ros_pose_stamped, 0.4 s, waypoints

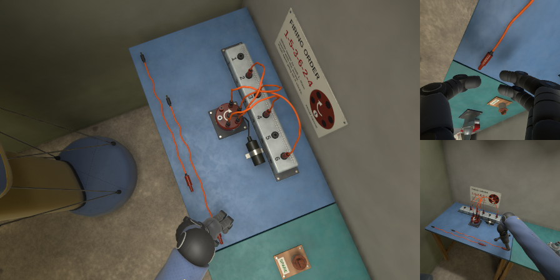R 601 -619 100, 21 -28 -94, 91 41 8, 32, tips 0 -28 159, 15 27 160, -15 27 160. Base. Camera 651 -466 1121, 9 15 -98, 88 -48 0
pose: {position: {x: 0.6006, y: -0.6195, z: 0.1004}, orientation: {x: 0.541, y: 0.822, z: -0.060, w: 0.167}}
gripper: {position: 0.0323}
thumb: {thumb_x: 0.0000, thumb_y: -0.0281, thumb_z: 0.1587}
index: {index_x: 0.0152, index_y: 0.0266, index_z: 0.1600}
middle: {middle_x: -0.0152, middle_y: 0.0267, middle_z: 0.1598}
base: {forward: 0.0000, left: 0.0000, turn_left: 0.000}

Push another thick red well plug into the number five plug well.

pose: {position: {x: 0.5950, y: -0.6376, z: 0.0713}, orientation: {x: 0.727, y: 0.680, z: -0.037, w: 0.089}}
gripper: {position: 0.0320}
index: {index_x: 0.0152, index_y: 0.0263, index_z: 0.1599}
middle: {middle_x: -0.0152, middle_y: 0.0264, middle_z: 0.1597}
